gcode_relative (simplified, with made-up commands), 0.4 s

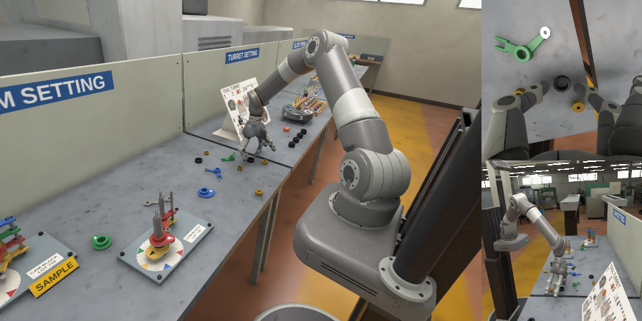R 590 -348 885, 0 0 -100, -26 -97 0, 46, tips 0 -36 175, 30 125 157, 0 33 178, -30 124 157. Base. Camera 37 608 1482, 47 -73 -50, -81 -58 9

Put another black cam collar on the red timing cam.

G91 G1 X-0.1 Y0.3 Z-9.7 A0.0 B0.0 C0.0 S17.3
M100 (thumb) 0.0 3.8 -0.9
M100 (index) 0.0 -1.9 0.9
M100 (middle) 0.0 -5.6 0.1
M100 (ring) 0.0 -1.0 2.1
